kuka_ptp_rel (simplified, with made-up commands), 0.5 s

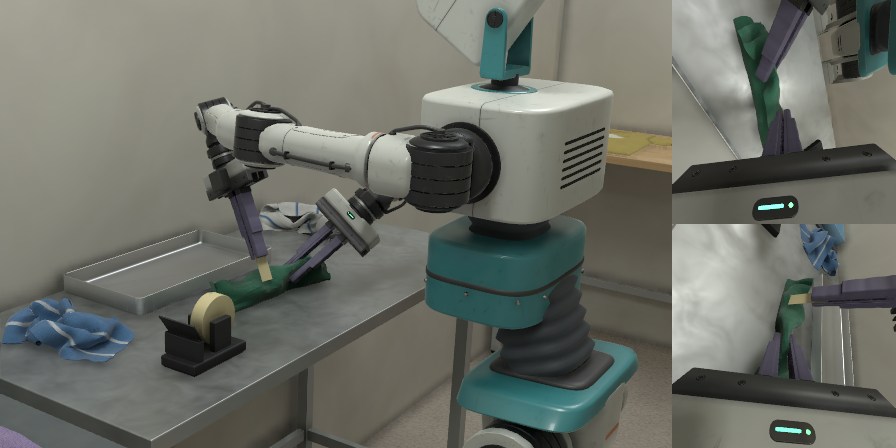R joints 84 42 -111 120 -150 32 7, 467 0 859, 45 62 -64, 81 1 59, 14. L joints 91 1 -97 40 -70 111 -60, 486 79 915, -47 9 -88, -87 16 48, 2. Torso joints 336. Base. Camera -536 1354 1446, 53 -80 -28, -82 -57 3

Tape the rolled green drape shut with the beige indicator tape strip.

R: GRIP(10.4)
L: PTP_REL {A1 -2.18, A2 -4.28, A3 -1.10, A4 -9.15, A5 -1.00, A6 1.31, A7 -5.19}
L: GRIP(0.3)
